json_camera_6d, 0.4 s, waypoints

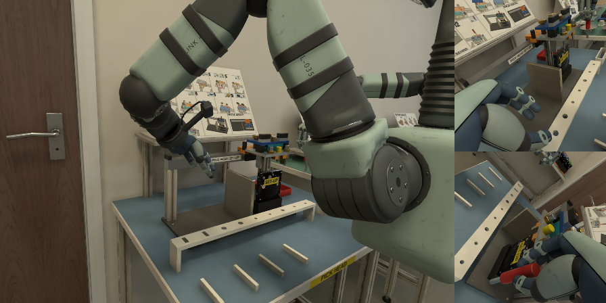R 278 -10 895, -6 98 21, -92 3 -39, 8, tips 12 29 104, 20 50 105, 5 50 105, -9 35 48. L -40 43 583, 53 82 23, 10 21 -97, 24, tips 12 -21 104, 19 -58 105, 5 -58 105, -8 -34 55. Base. Camera 401, 5 -98 -21
{"right": {"position": [0.278, -0.010, 0.895], "rotation": [0.387, 0.212, -0.898, -0.920, 0.030, -0.390], "gripper": 0.008, "thumb": [0.012, 0.029, 0.104], "index": [0.020, 0.050, 0.105], "middle": [0.005, 0.050, 0.105], "ring": [-0.009, 0.035, 0.048]}, "left": {"position": [-0.040, 0.043, 0.583], "rotation": [0.845, -0.534, -0.026, 0.099, 0.205, -0.974], "gripper": 0.024, "thumb": [0.012, -0.021, 0.104], "index": [0.019, -0.058, 0.105], "middle": [0.005, -0.058, 0.105], "ring": [-0.008, -0.034, 0.055]}, "base": [0.000, 0.000, 0.000]}

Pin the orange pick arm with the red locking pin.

{"right": {"position": [0.238, -0.086, 0.950], "rotation": [0.012, 0.207, -0.978, -0.999, -0.047, -0.023], "gripper": 0.000, "thumb": [0.014, 0.041, 0.100], "index": [0.018, 0.042, 0.103], "middle": [0.005, 0.045, 0.103], "ring": [-0.009, 0.036, 0.047]}, "left": {"position": [-0.040, 0.044, 0.583], "rotation": [0.844, -0.535, -0.026, 0.099, 0.205, -0.974], "gripper": 0.024, "thumb": [0.013, -0.021, 0.104], "index": [0.019, -0.057, 0.105], "middle": [0.006, -0.058, 0.105], "ring": [-0.008, -0.034, 0.055]}, "base": [0.000, 0.000, 0.000]}
